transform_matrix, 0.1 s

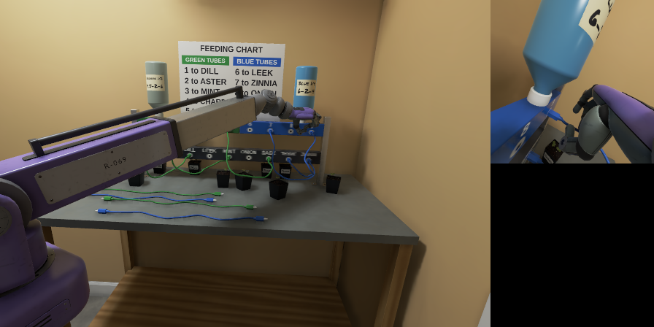R 910 -360 248, 46 -30 -83, 34 -81 48, 9, tips 17 28 104, 18 68 105, 6 36 87, -9 31 78, -19 32 71. Base. Camera -117 -544 402, 88 39 -28, 42 -91 3
matrix: 0.819 0.343 0.460 0.910 0.508 -0.807 -0.303 -0.360 0.267 0.481 -0.835 0.248; gripper: 0.009; thumb: 0.017 0.028 0.104; index: 0.018 0.068 0.105; middle: 0.006 0.036 0.087; ring: -0.009 0.031 0.078; little: -0.019 0.032 0.071
base: 0.000 0.000 0.000

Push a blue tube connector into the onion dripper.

matrix: 0.879 0.240 0.412 0.866 0.388 -0.863 -0.323 -0.359 0.278 0.444 -0.852 0.247; ring: -0.009 0.031 0.077; little: -0.018 0.032 0.071
